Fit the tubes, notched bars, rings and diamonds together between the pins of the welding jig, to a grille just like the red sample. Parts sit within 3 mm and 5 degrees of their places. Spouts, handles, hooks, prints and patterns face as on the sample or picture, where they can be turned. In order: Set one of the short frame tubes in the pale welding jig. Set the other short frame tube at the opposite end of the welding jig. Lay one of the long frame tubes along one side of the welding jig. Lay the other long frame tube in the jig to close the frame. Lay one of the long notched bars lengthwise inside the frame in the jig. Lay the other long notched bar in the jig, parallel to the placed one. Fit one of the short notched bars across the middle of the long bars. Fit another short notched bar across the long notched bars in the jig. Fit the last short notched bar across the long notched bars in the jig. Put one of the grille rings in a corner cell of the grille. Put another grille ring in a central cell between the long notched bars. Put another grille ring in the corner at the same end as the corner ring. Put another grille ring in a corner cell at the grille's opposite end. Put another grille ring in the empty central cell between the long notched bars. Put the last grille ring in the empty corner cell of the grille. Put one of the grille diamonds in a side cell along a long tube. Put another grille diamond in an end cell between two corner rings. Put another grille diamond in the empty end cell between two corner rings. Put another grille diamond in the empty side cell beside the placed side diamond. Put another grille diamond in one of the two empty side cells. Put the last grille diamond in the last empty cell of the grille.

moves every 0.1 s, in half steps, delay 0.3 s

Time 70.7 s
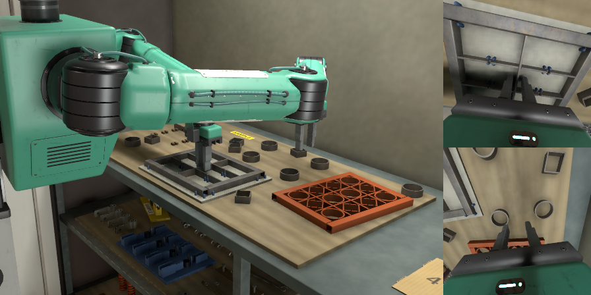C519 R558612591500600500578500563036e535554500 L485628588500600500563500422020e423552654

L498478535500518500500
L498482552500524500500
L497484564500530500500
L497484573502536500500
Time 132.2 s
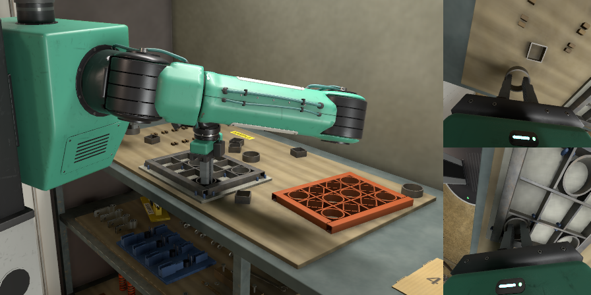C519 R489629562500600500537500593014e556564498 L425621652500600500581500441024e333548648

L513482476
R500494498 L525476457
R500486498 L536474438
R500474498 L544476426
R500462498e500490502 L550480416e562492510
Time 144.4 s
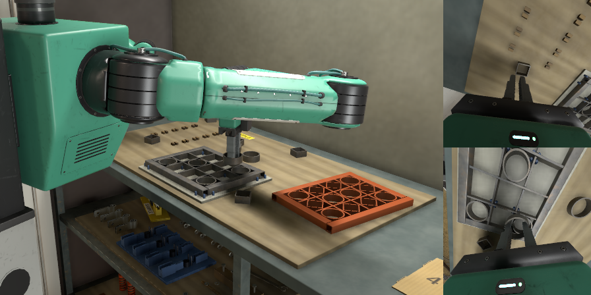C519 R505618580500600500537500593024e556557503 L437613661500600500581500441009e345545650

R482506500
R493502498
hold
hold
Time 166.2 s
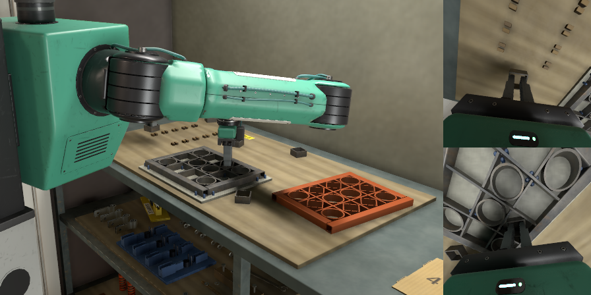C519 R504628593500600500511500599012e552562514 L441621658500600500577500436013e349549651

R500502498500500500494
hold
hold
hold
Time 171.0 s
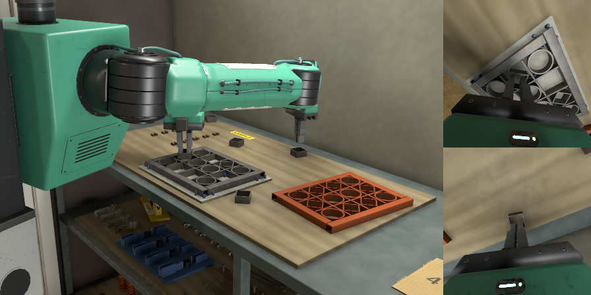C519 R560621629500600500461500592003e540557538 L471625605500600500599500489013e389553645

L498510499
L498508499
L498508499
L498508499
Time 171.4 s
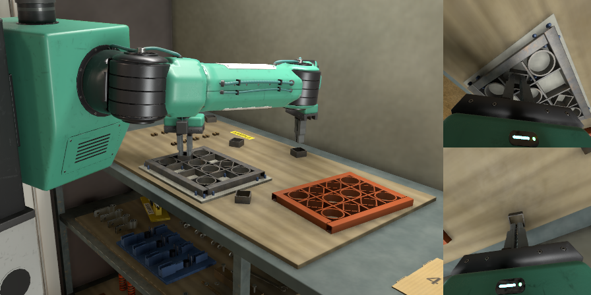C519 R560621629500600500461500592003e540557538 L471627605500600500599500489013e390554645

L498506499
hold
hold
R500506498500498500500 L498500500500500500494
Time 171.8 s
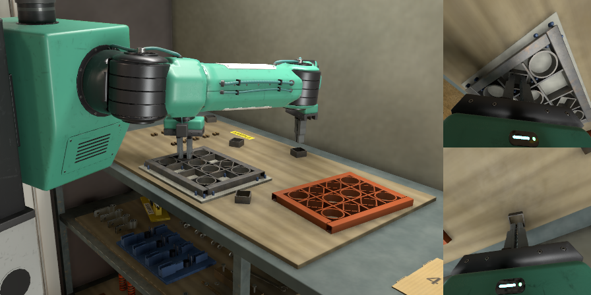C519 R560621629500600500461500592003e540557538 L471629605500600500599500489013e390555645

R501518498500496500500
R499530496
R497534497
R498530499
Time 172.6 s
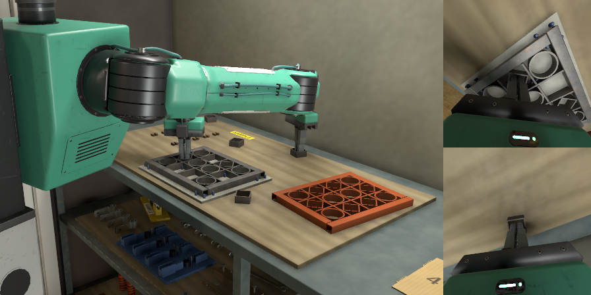C519 R560629629500600500459500591003e538560539 L471630605500600500599500489004e390555645

L498456500
L490452509
L476456520
L464456531
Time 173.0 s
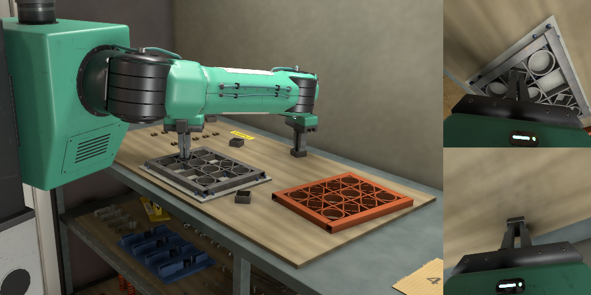C519 R560631629500600500459500591012e538562539 L471625605500600500599500489004e389553645

L461456536
R497492497 L466468531
R499484496 L474484521
R500470498 L486494510
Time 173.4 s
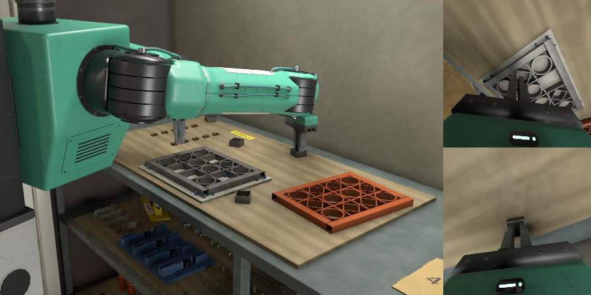C519 R560631629500600500459500591012e538562540 L466616610501600500599499489004e384548647

R500462498
R498460499
R497464497
R498472499
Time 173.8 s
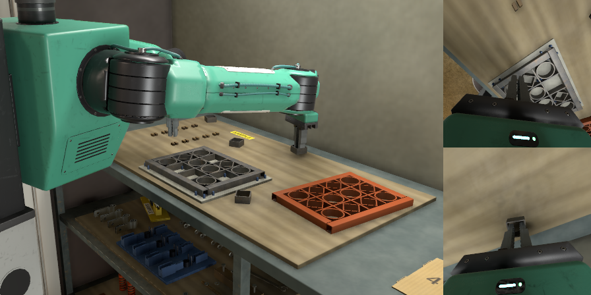C519 R560627629500600500459500591012e539560539 L462613614500600500599500488004e377546649

R498482499
hold
hold
hold
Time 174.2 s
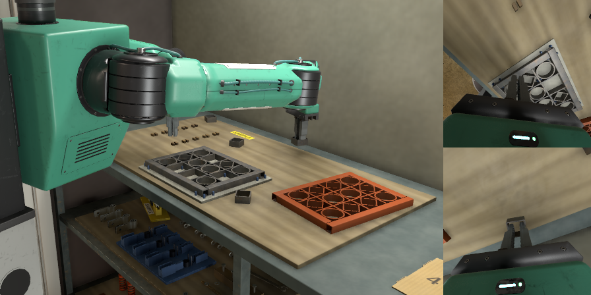C519 R560621629500600500459500591012e540557538 L462613614500600500599500489004e377546649

R484488483500504500500
R470480468500508500500
R453476450500512500500
R440478439500514500500
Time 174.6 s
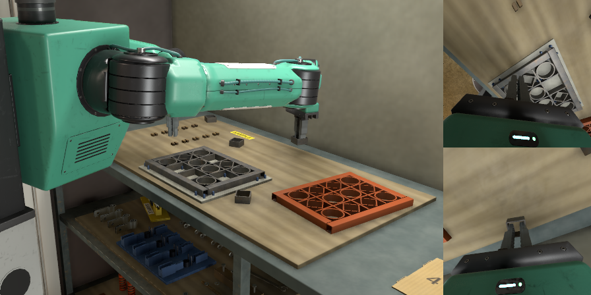C519 R560620629500600500459500591012e540556538 L462613614500600500599500489004e377546649

R429480429500518500500e536490436
R424484424500520500500e532490437
R419486421498520500500
R419490421498520500500
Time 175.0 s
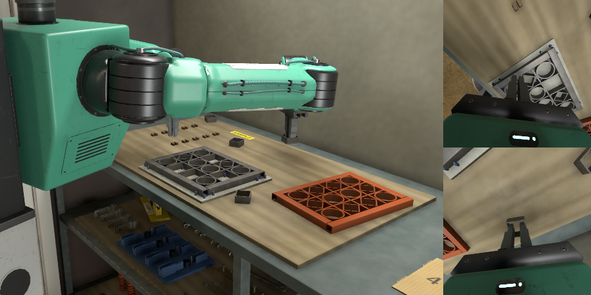C519 R550616619500600500468500595012e547555527 L462613614500600500599500489004e377546649

R419494421498520500500
R419500421500520502500
R419504421500520502500
R419506421498522500500
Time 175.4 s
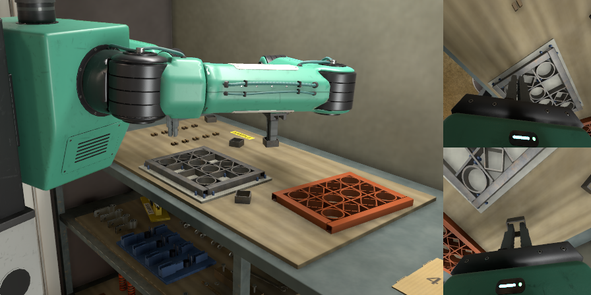C519 R534614603501600500482500598012e553553514 L462613614500600500599500489004e377546649

R419508423498522500500
R422512424498520500500
R430516433499518502500e504506481
R441518442500514502500e501506487
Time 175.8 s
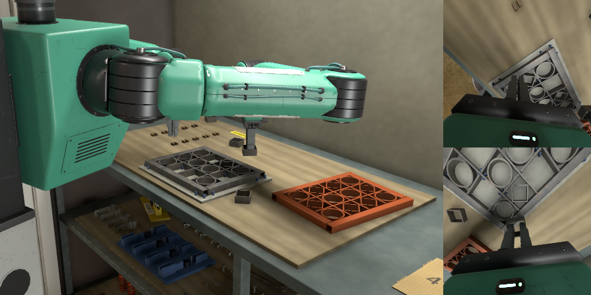C519 R517615587501600500497500600012e556554504 L462613614500600500599500489004e377546649

R457518459500510500500e500514492
R470518470498508500500e499516496
R482512486
hold
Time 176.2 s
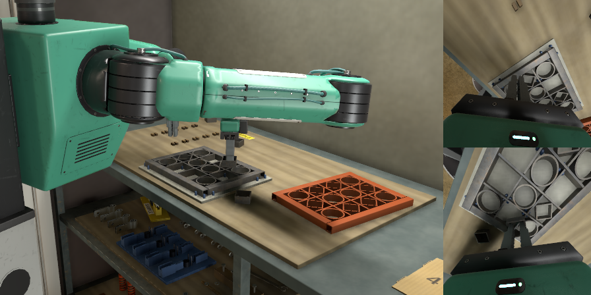C519 R504619574500600501508499600012e557556499 L462613614500600500599500489004e377546649

hold
hold
R498498499
R498500499
R500504500
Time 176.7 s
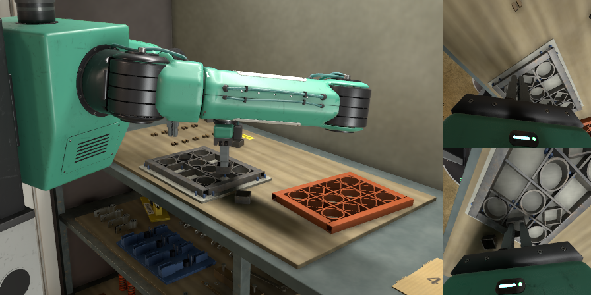C519 R501621571500600500511500599012e557558498 L462613614500600500599500489004e377546649

R500506500
R498508499
R498510499
R498510499
R498508500
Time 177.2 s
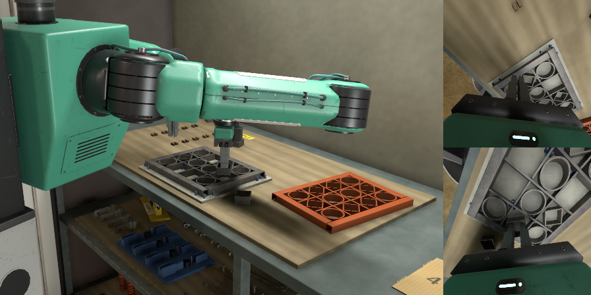C519 R501622571500600500511500599012e557558498 L462613614500600500599500489004e377546649

R498508500
R498510499
R498510499
R498508499
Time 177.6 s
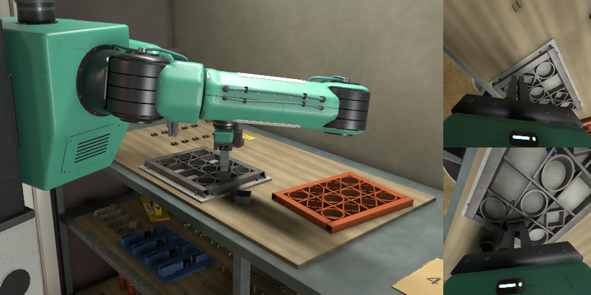C519 R501625571500600500511500599012e557560498 L462613614500600500599500489004e377546649

R498508499
R498508499
R500508498
R500506498
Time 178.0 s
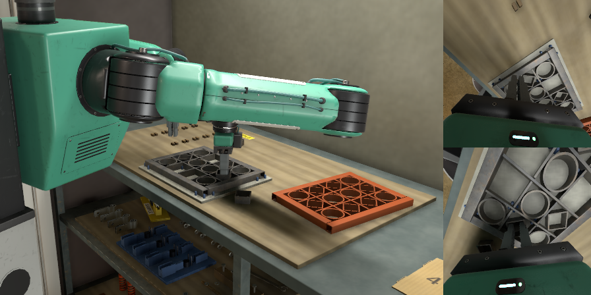C519 R501627571500600500511500599012e557561498 L462613614500600500599500489004e377546649

R498504499
hold
hold
hold
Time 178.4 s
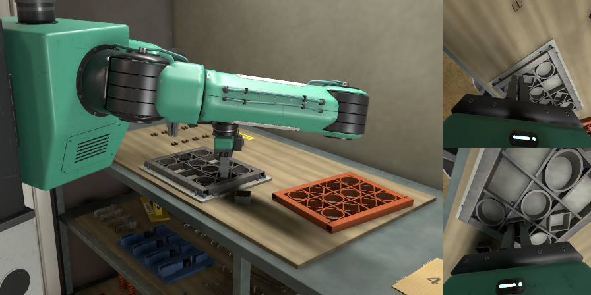C519 R501629571500600500511500599012e556562498 L462613614500600500599500489004e377546649

R498500499500500500494
hold
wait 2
R500494500
R500486500
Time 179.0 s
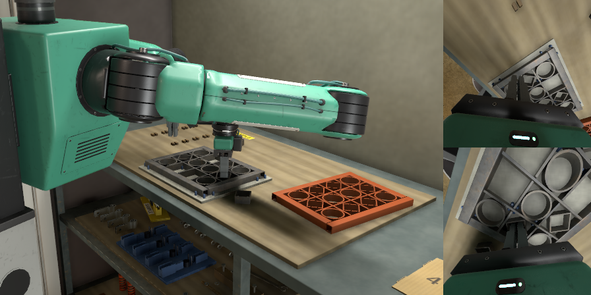C519 R501629571500600500511500599003e556562498 L462613614500600500599500489004e377546649

R498472499
R498460499
R498450499
R498442500
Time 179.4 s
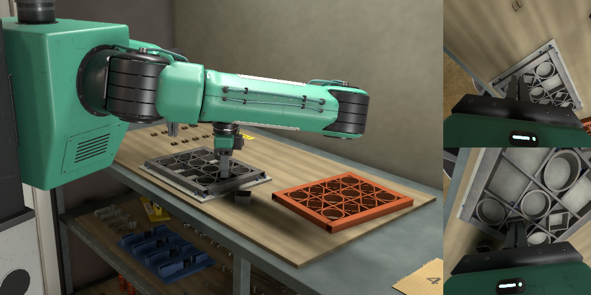C519 R501628571500600500511500599003e557561498 L462613614500600500599500489004e377546649

R498442499
R500446500
R500458498
R498468499
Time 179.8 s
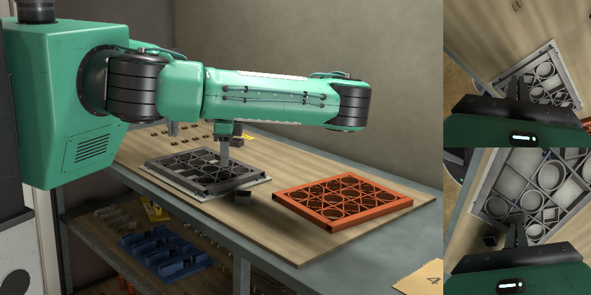C519 R501617571500600500511500599003e557557498 L462613614500600500599500489004e377546649

R498480499
Re499492504
hold
hold
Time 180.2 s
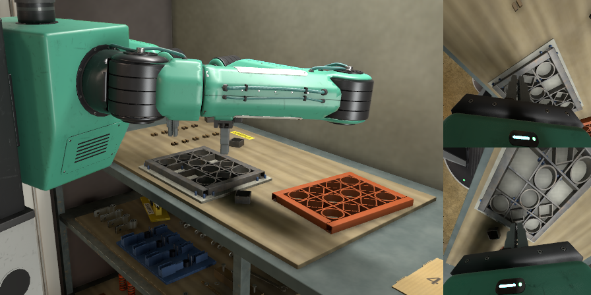C519 R501609571500600500511500599003e558553498 L462613614500600500599500489004e377546649

hold
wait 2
B500501493
B500503482
B500505467
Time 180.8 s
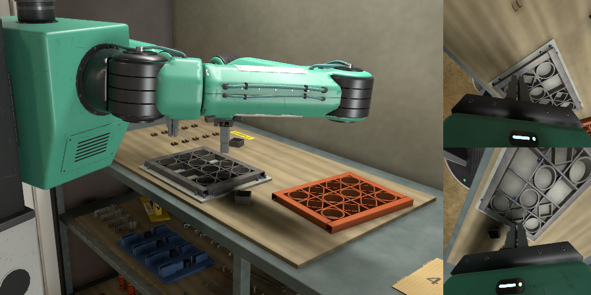C519 R501609571500600500511500599003e558552498 L462613614500600500599500489004e377546649

B500507455
B500508444
B500509435
B500510428
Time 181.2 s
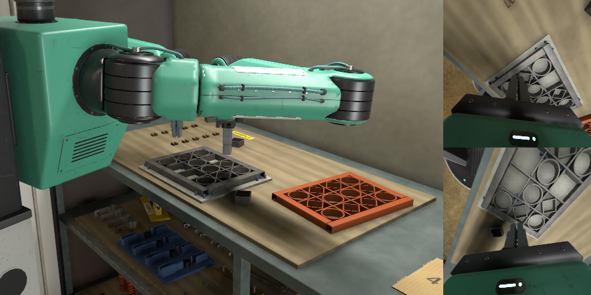C519 R503609567500600500516500599003e556552491 L467613611500600500599500484004e383546651

B500511423
B500511422
B499511423
B499511427
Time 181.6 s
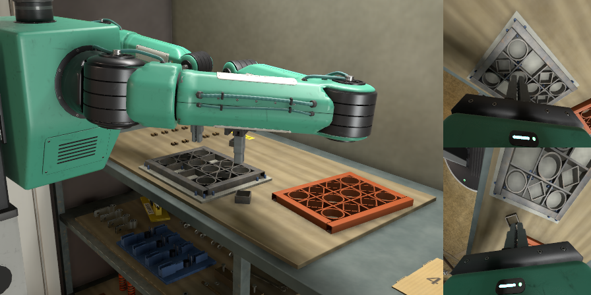C519 R511609549500600500534500594003e549552464 L483613599500600500594500466004e408546653

B500510433
B500509441
B500507452
B500505464
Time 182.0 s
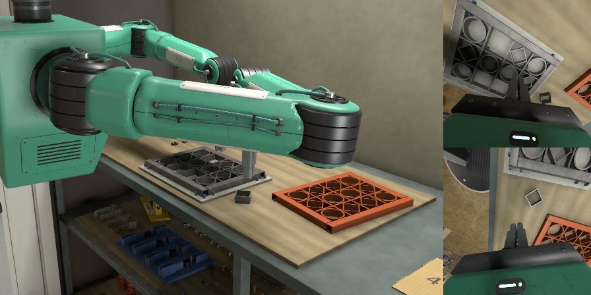C519 R515609525500600500554500584003e533552434 L499613581500600500584500446004e437546650

B500503478
hold
hold
hold
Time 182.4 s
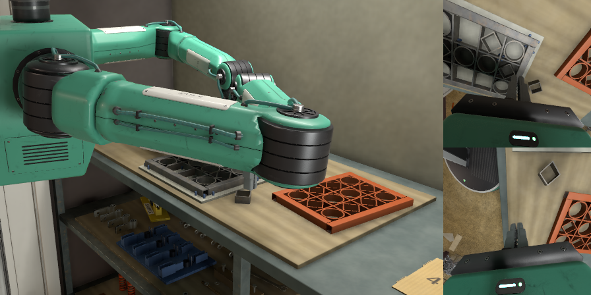C519 R515609510500600500565500576003e520552417 L507613567500600500575500434004e456546644

hold
R499498502 L499498502
R497502513500494500500 L498496517
R495504530500486500500 L499494537500498500500
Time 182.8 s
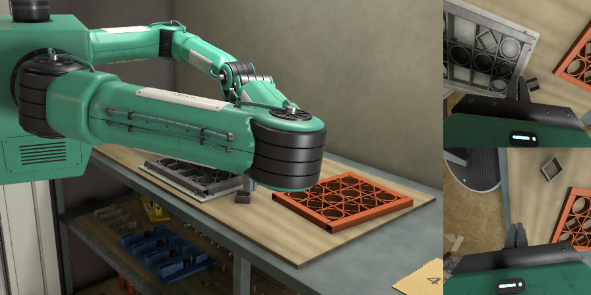C519 R514609508500600500567500575003e518552416 L507613566500600500574500433004e458546644

R494510551500478500500 L498496560500496500500
R493516565500472500500 L500498578500494500500
R494522576500466500500 L501500590500494500500
R493524582500464498500 L501502598500494500500
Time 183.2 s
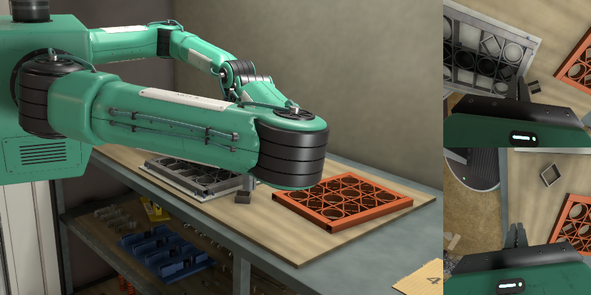C519 R514609512499600500562500579003e519553419 L508612570500600500575500434004e456546646

R494526584501462498500 L500504601500494500500
R493526582502464500500 L500504601500492500500
R495524571502468500500 L501504598500492500500e450496533
R496520559500474500500 L501506598500494500500
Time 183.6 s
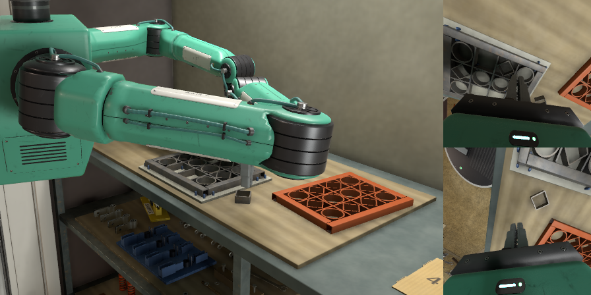C519 R513614529500600499541501591003e524556435 L508613590500600500578500437004e445546655

R496516542500480500500 L501508598502494500500
R496512528502486500500 L501510598502494500500
R497506513 L503510598500494500500
L503510596500494500500
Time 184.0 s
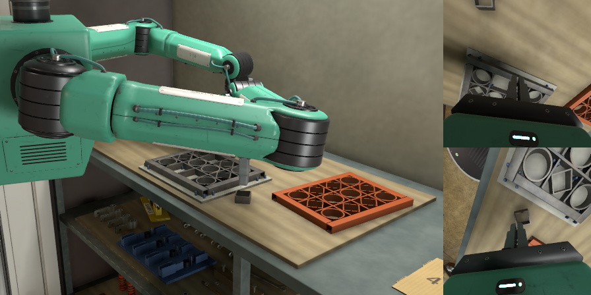C519 R513620543500600499520501598003e526559450 L509614611500600499581500441004e434546662

R500498498500500500500 L501514598502492500500
L501514597502492500500
L500514584500494500500e487504505
L501512570500496500500e493500504
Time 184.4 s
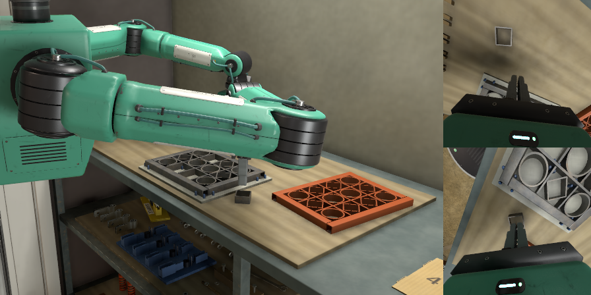C519 R512621546500600500515500599003e526560454 L509617629500600499583500444004e425547667

Re501494504 L500512549
L502510533502498500500e504506499
R500494498 L502500516e503506497
hold
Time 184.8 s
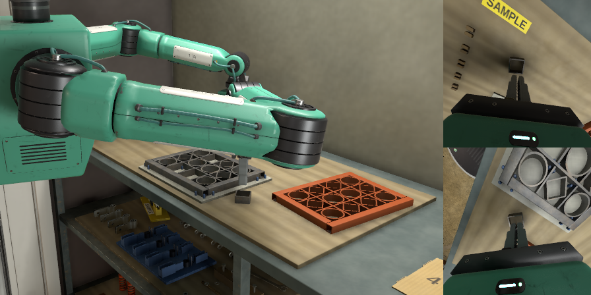C519 R512621546500600500515500599003e526560454 L510621649500600499586500448004e420548669

hold
L497502497
hold
hold
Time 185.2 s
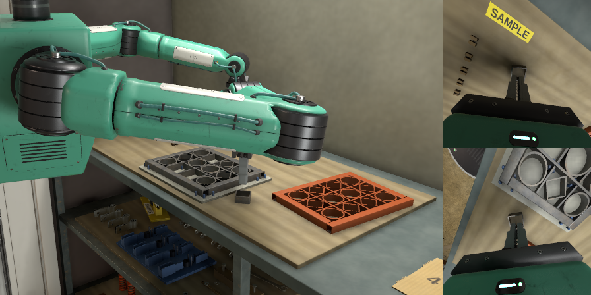C519 R513621546500600500515500599003e526558454 L510621653500600500586500449004e420548669

R499498496 L499496494
R501498494 L500496492
hold
R501498496
hold
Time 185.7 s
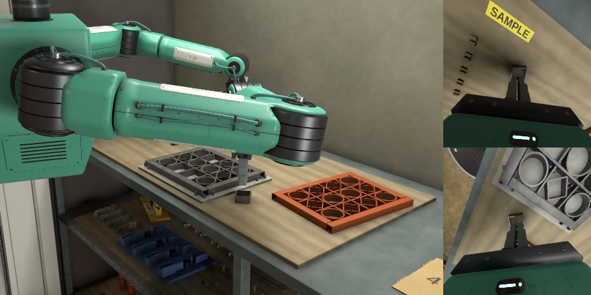C519 R513621546500600500515500599003e526558454 L510622652500600500586500449004e420549669

hold
R501508496 L501502496500496500500
R503518495500502500500 L503506495500494500500
R501530496 L505508495500494500500
R500534498 L503510495500494500500
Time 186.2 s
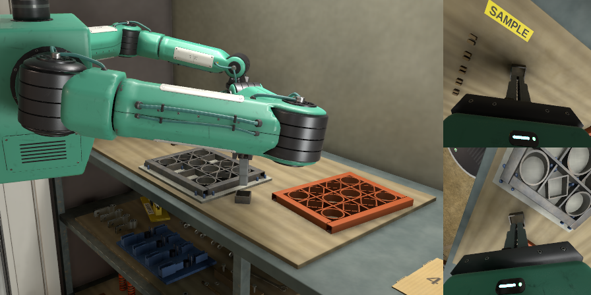C519 R513621545500600500515500599003e526558454 L510622652500600500586500449004e420549669

R500532498 L501522496
R500524498 L499530496
R498514499 L500530498
R498506499502500500512 L498522499
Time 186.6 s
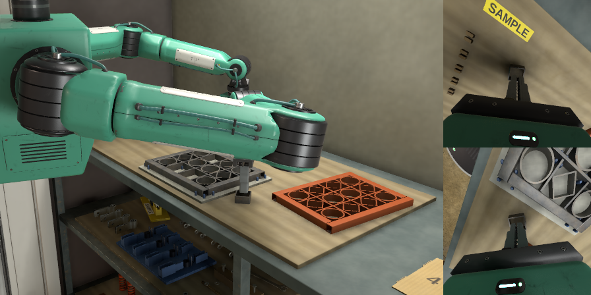C519 R513627545500600500516500599003e526561454 L511624651500600500588500453004e421550668

R500502498 L498514499
L500506498502500500512
hold
hold
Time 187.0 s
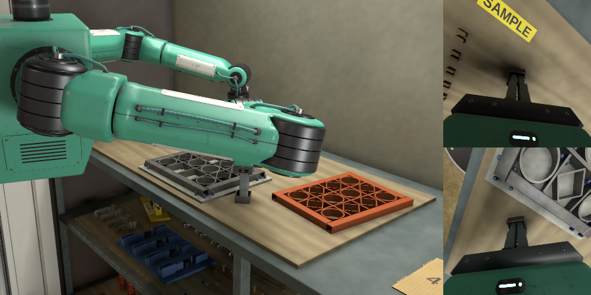C519 R513630545500600500516500599003e526563454 L511630651500600499588500453004e422552668

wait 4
R500492498
R500486498
R500472498 L497494497
R497464497 L497486497
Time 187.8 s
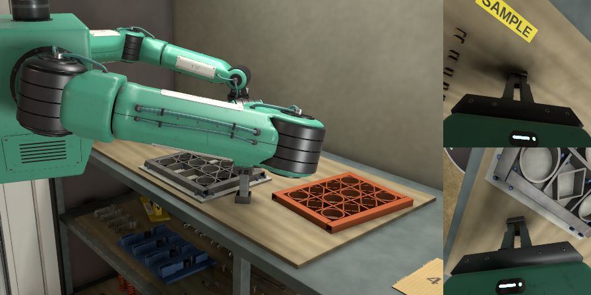C519 R514630545500600500516500599012e526563454 L511631651500600500588500453013e422553668

R497460497 L500472498
R497464497 L500460498
R500474498 L500458498
R500484498 L498464499
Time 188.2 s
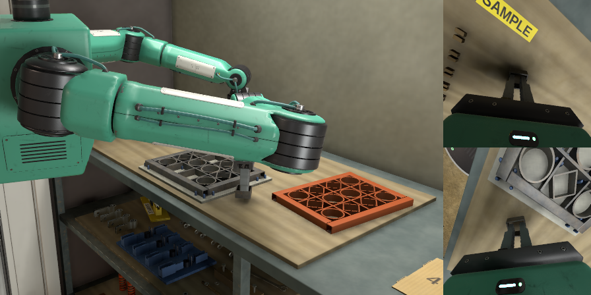C519 R514626545500600500516500599012e526561453 L511630651500600500588500453013e422552668

R500492498 L498472499
L497480497
L499490496
hold
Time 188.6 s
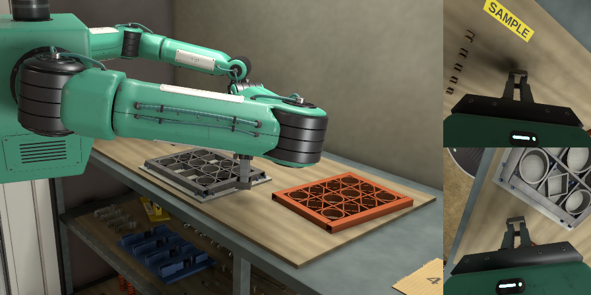C519 R514620545500600500516500599012e526558453 L511623651500600500588500453013e421550668

hold
hold
L492488483500496500500
L485476464500492500500
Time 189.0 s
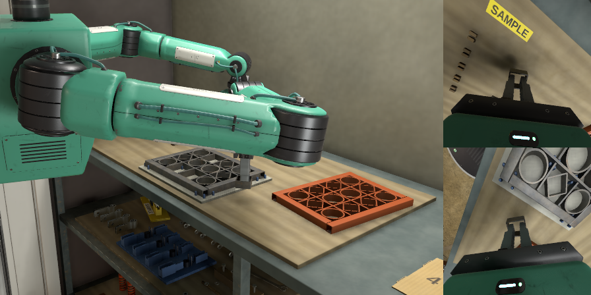C519 R514620545500600500516500599012e526558453 L511621651500600500588500453013e421549668

L478472444500488498500
L473476430500484500500
Re500502502 L468480419500482500500e502488500
L467484413500480500500
